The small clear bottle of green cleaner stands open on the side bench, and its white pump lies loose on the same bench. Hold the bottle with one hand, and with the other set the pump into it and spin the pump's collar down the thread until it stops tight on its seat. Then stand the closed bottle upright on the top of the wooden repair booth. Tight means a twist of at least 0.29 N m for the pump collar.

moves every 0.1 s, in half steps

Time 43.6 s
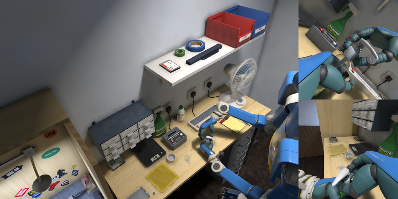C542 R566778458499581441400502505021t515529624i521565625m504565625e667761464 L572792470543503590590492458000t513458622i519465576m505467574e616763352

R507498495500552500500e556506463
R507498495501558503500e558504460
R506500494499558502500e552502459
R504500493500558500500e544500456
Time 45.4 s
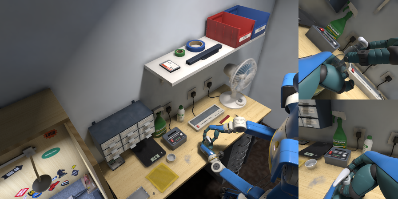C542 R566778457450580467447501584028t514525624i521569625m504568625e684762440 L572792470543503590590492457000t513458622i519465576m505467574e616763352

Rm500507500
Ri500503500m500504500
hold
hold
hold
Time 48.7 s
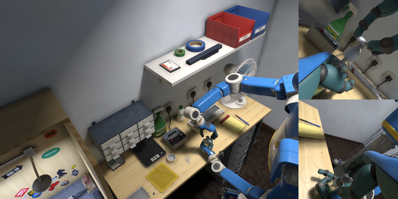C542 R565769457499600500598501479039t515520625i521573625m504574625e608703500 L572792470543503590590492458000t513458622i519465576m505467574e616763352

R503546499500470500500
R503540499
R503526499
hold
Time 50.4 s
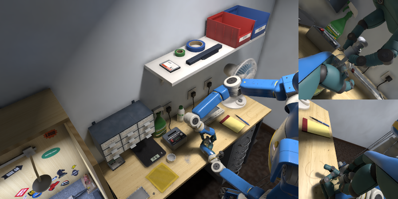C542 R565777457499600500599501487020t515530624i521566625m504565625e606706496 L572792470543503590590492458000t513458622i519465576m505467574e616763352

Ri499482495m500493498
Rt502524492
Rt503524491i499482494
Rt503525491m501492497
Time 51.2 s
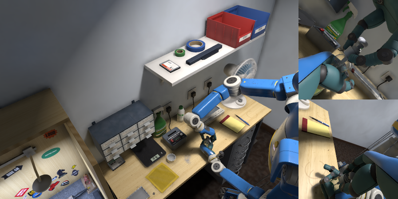C542 R565777457499600500599501487019t515530624i522565626m504564625e606705496 L572792470543503590590492458000t513458622i519465576m505467574e616763351

Ri498480492m500491496e488470500
R501496498500506500500t503529488i497479492e492472502
R501496498500522500500t503530488i498479492e502486508
R501498498499540502500t504530487m501491496
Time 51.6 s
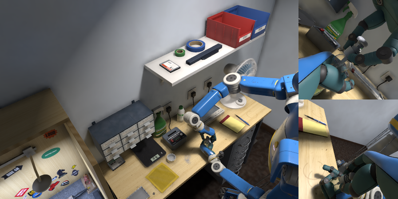C542 R565777457499600500597501477019t514530624i522565625m503564625e605700497 L572792470543503590590492458000t513458622i519465576m505467574e616763351

R501498498499558502500t505531487i499478492
R502498501499570502500i498478491m501490496
R500498500500582500500
R500498500500588500500
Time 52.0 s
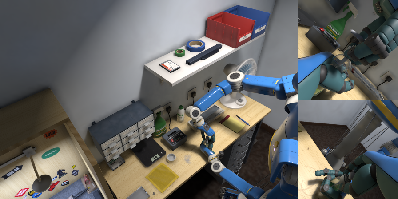C542 R565777457499600501573501431019t514530624i522565625m504564625e612703504 L572792470543503590590492458000t513458622i519465576m505467574e616763351

R501498498497592501500
R501498498497594501500
R500498500499594502500
R500498500499592502500
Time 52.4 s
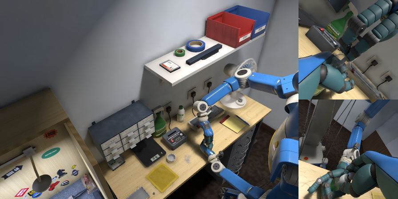C542 R565777458499600501515501401019t515530624i522565625m504564625e626705513 L572792470543503590590491457000t513458622i519465576m505467574e616763351

R500498500499594502500e568486538
R500498500499592502500
R500498500499588502500
R501498498499584502500
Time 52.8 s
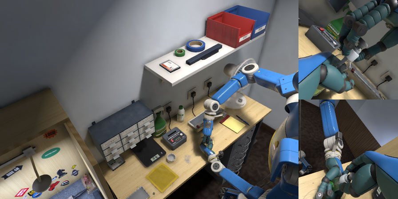C542 R565777458499600501454500411019t515530624i522565625m504564625e639702520 L572792470543503590590491457000t513458622i519465576m505467574e616763352

R501498498500578500500e526478515
R499498497500576500500
R500498496498576499500
R499498497499582502500
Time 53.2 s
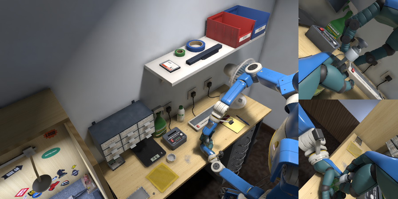C542 R566777458500600500415500448019t515530624i522565625m504564625e645702521 L572792470543503590590491457000t513458622i519465576m505467574e615763351

R500498500499588502500
R500498500501592503500
R498498499501594503500
R498498499501596503500
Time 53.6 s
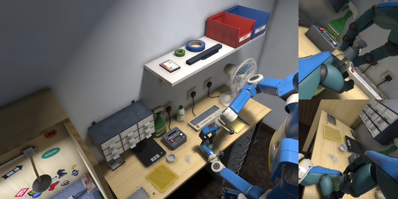C542 R566777458499600500400499510019t515530624i522565625m504564625e650720515 L572792471543503590590491457000t513458622i519465576m505467574e616763351

R498498499500596500500e473580440
R498498499500594500500
R498498499502594501500
R501498498502594501500e450560422
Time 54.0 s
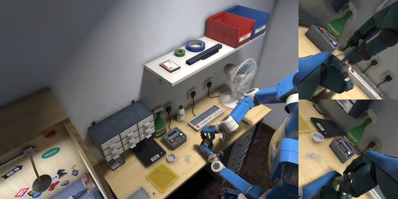C542 R566777458499600500428500570019t515530624i522565625m504564625e644736502 L572792471543503590590491457000t513458622i519465576m505467574e615763352

R501498498500586500500
R499498495500562500500e444502465
R499498495501544498500e416432521
R500498500503538499500e403394543
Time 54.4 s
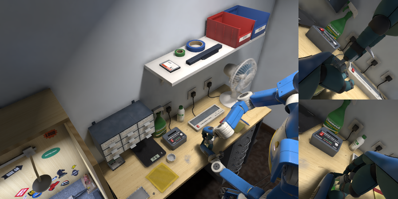C542 R565778457499600500464500593019t514530624i522565625m504564625e632736495 L572792470543503590590492457000t513458622i519465576m505467574e616763351

R502498504501538498500e413400530
R503498502499540497500e427418510
R502498501499550497500t506532486e430426496
R502498501500556500500e438438487
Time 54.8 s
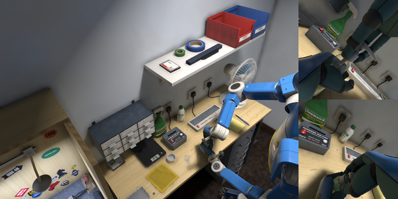C542 R565778457499600500495500600019t514530624i522565625m504564625e616718498 L573792470543503590590492457000t513458622i519465576m505467574e616763352

R502498501500550500500e454456484
R503498499500536500500e472474488
R503498499499520497500
hold
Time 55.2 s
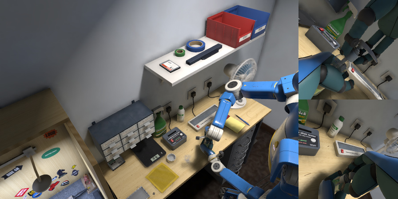C542 R565778457499600500517500599019t514530624i522565625m504564625e609712496 L572792470543503590590492457000t513458622i519465576m505467574e616763352

hold
Rt505527489i498481493m501492497
Rt502512497i499492498m500497499
Rt500499500i500501500m500501500
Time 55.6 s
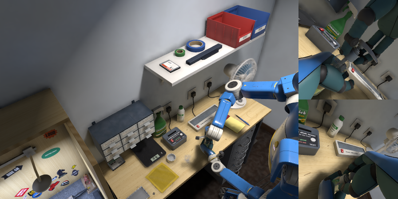C542 R566778457500600500517500599021t515529624i521565625m504564625e609712496 L572792470543503590590492458000t513458622i519465576m505467574e616763352

Rt500498500i501503500m500503500
Rt500496500i501505500m500505500
Rt500491500i500509500m500509500
Rt500491500i500505500m500506501
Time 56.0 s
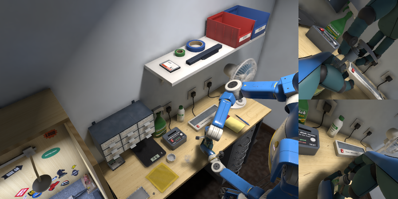C542 R566778457500600500517500599035t515522624i522573626m504572625e609712496 L572792470543503590590492458000t513458622i519465576m505467574e616763352

Rt500495500i499502500
Rt501500500m500501500
R501496498
hold
R501480498501486503500e491466511
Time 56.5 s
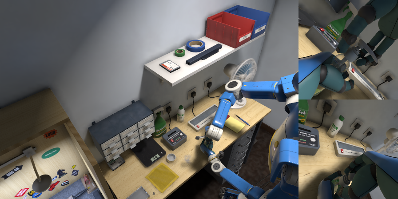C542 R566777457500600500516500599038t515520624i521573625m504573625e609712496 L572792470543503590590492458000t513458622i519465576m505467574e616763352

R503460499501466503500e484426523
R502446501502444501500e487400534
R504446500501430498500e499406534
R503458499501418498500e516422540
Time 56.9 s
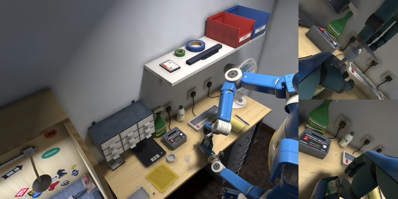C542 R566768458499600500475499597038t515520624i521573625m504573625e607696502 L572792470543503590590492458000t513458622i519465576m505467574e616763352

R503470499500410500500e532434544
R502484501500406500500e550454550
R502492501500406500500e560462551
R502498501501404498500e564460549
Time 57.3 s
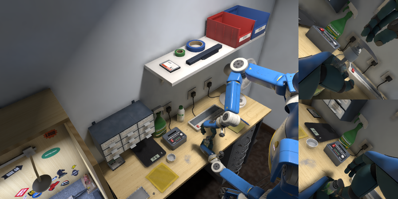C542 R566765458499600500420499560038t515520624i521573625m504573625e616685511 L572792470543503590590492458000t513458622i519465576m505467574e616763352

R501498498501404498500
R501496498500406500500e560450535
R501498498500406500500
R498498499500406500500e536442514
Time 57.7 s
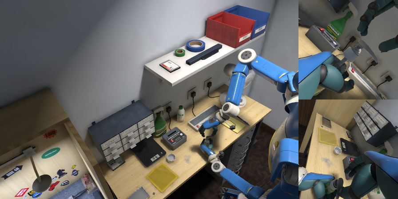C542 R566765458500600501400500497038t515520624i521573625m504573625e628675518 L572792470543503590590492458000t513458622i519465576m505467574e616763352

R498498499500404500500
R499498497500404500500
R498498496500404500500
R496496495500406500500
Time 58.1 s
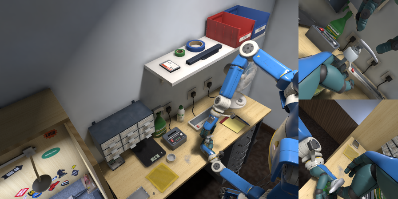C542 R566766458499600500419500441038t515520624i521573625m504573625e626660515 L573792471543503590590492458000t513458622i519465576m505467574e616763352

R495494497500406500500e407414406
R499494497501406498500
R504496498502406497500e435484432
R502496497501406498500e453514458
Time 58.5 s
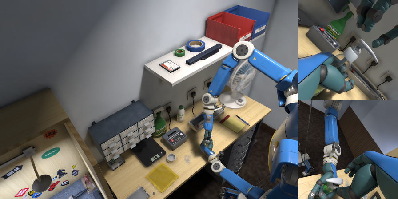C542 R565765458499600500481500402038t515520624i521573625m504573625e610648499 L572792470543503590590492458000t513458622i519465576m505467574e616763352

R505498496501404498500e464538482
R504500498501404498500e470550492
R503504499503406499500e474556494
R503512499503406499500
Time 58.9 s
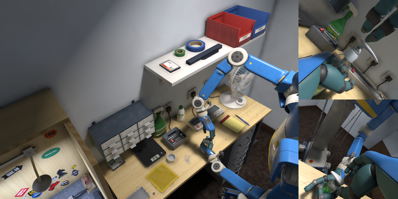C542 R565766458499600500540501408038t515520624i521573625m504573625e604657496 L572792470543503590590492458000t513458622i519465576m505467574e616763352

R501520498503410499500
R500532496501430498500
R500542496500458500500
R504542498500480500500
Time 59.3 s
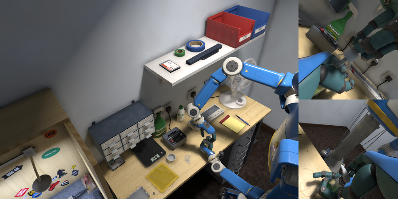C542 R565772457499600500579501438038t515520624i521573625m504573625e596665489 L572792470543503590590492458000t513458622i519465576m505467574e616763351

R503534499
R503520499
hold
hold
hold
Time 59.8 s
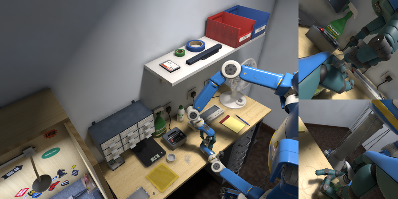C542 R565777457499600500581501441038t515520624i521573625m504573625e595669488 L572792470543503590590492458000t513458622i519465576m505467574e616763351

Rt500505500i500495500m500495500
hold
Rt500505500i500494500m500495500
Rt500504500i500494500m500495500
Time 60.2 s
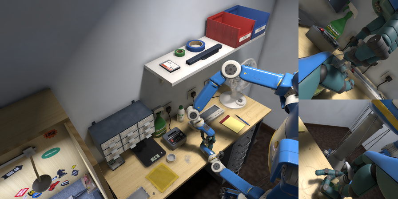C542 R565777457499600500580501441027t516525624i521568626m504568625e595669488 L572792470543503590590492458000t513458622i519465576m505467574e616763351

Rt500504500i500494500m500495500
Rt499504500i500500499m500495500
Rt499500500i500501499m500495500
Rt500504499i500494499m500499500
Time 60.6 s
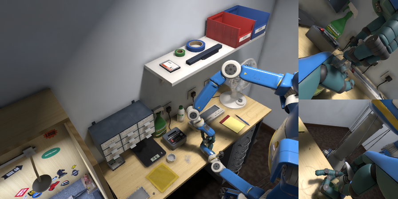C542 R565777457499600500580501441024t515527625i521567625m504564626e595669488 L572792470543503590590492458000t513458622i519465576m505467574e616763351

Rt501517495i499485497m501496498
Rt502525491i499481494m501493496
Rt502524492i499483494
Rt502524492i499482494m500492497
Rt502524492
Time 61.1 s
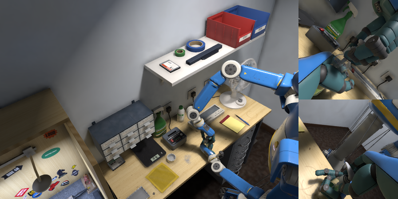C542 R565777457499600500580501441020t516529624i521564626m504563625e595669488 L572792470543503590590492458000t513458622i519465576m505467574e616763351

Rt502525491i499481494
Rt502526491
R501498498502502501500t503527490i499480493m501492497
R501498498502514501500m501491496
R500498500499532502500t503528489i499479492
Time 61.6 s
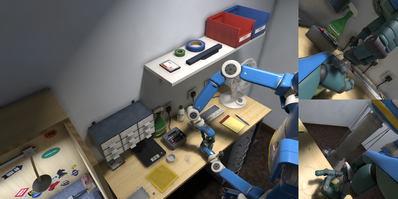C542 R565777457499600501578501438020t515529624i521565626m504563625e595669488 L572792470543503590590492457000t513458622i519465576m505467574e616763351

R500498500499550502500t503530488i499478491m501490496
R502498501499564502500t503532486i499476490m501489495
R502498501499576502500
R500498500499584502500
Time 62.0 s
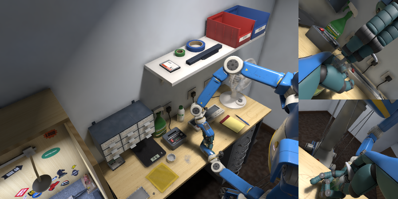C542 R565777457499600501546501411020t516529624i519565626m504563625e601668496 L572792470543503590590491457000t513458622i519465576m505467574e616763351

R500498500500592500500t503532487
R500498500500594500500
R498498499499594502500
R498498499499594502500
